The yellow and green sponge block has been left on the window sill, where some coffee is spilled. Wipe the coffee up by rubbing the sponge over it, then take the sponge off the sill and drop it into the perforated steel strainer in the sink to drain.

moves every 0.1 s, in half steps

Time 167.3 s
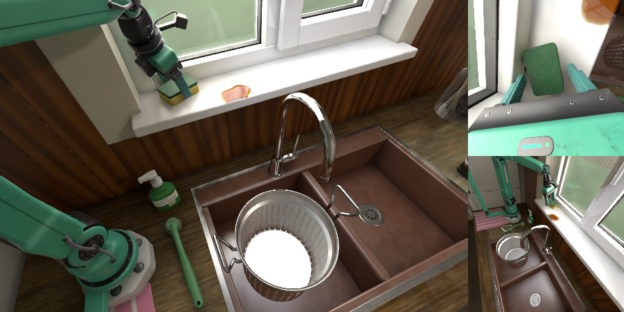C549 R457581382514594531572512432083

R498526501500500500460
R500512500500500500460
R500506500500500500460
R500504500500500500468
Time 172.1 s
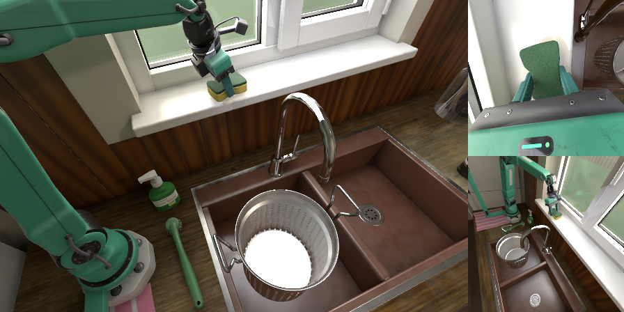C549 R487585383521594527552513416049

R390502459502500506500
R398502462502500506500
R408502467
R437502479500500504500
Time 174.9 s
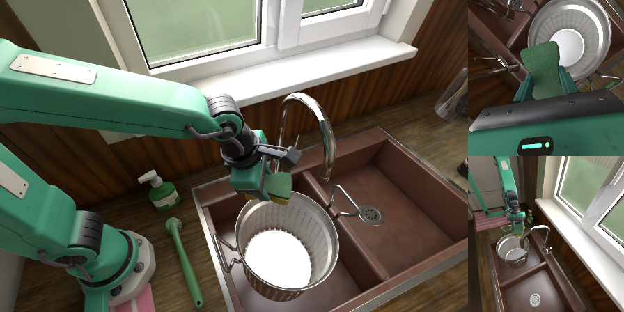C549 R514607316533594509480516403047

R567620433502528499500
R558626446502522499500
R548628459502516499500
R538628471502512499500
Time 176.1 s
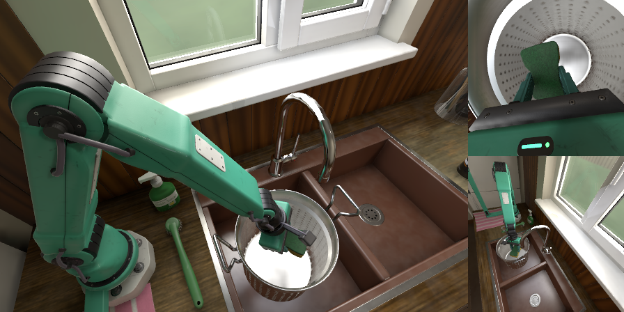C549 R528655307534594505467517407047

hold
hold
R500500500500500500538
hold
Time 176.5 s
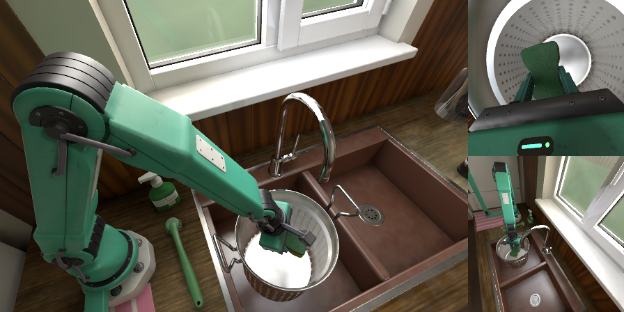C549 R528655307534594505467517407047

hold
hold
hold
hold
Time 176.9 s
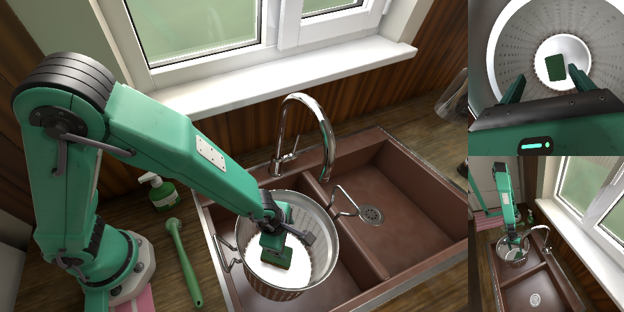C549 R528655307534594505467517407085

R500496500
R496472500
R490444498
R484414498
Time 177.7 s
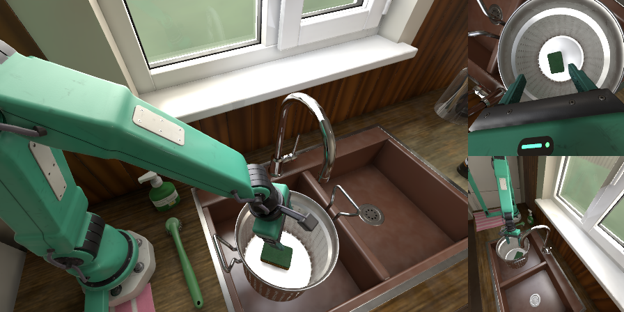C549 R523632306534594505467517407085

R480382498
R481396497
R484416498
R488446498
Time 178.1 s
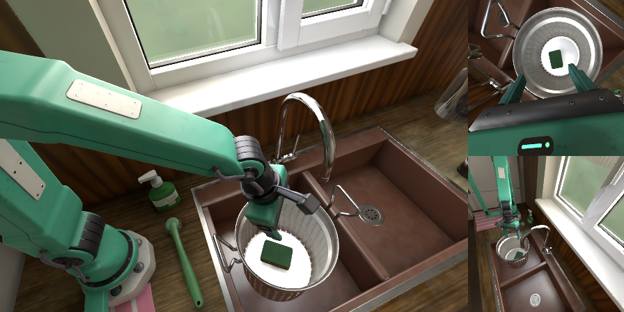C549 R520616306534594505467517407085

hold
hold
hold
hold
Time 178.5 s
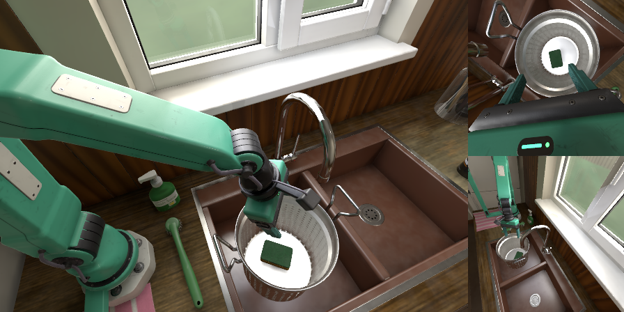C549 R520613306534594505467517407085

hold
hold
hold
hold
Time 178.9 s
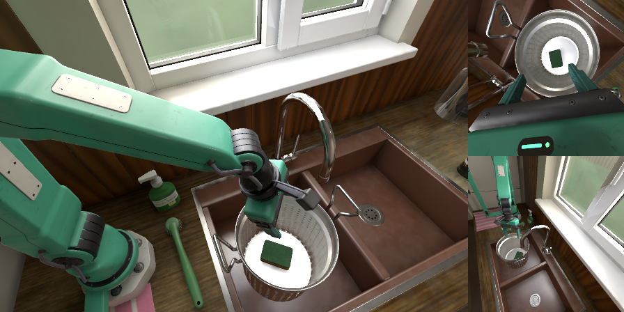C549 R520613306534594505467517407085

hold
hold
hold
hold
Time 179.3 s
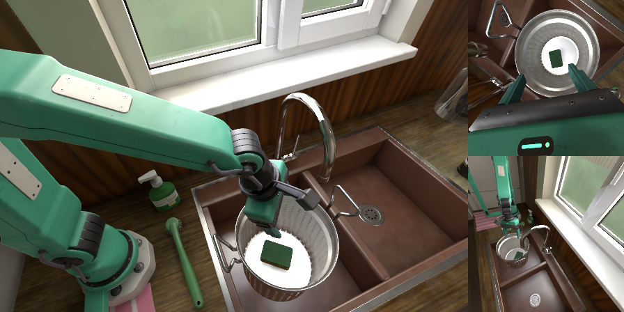C549 R520613306534594505467517407085

hold
hold
hold
hold
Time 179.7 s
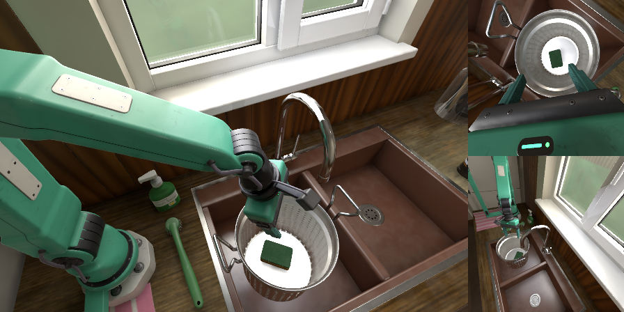C549 R520613306534594505467517407085

done
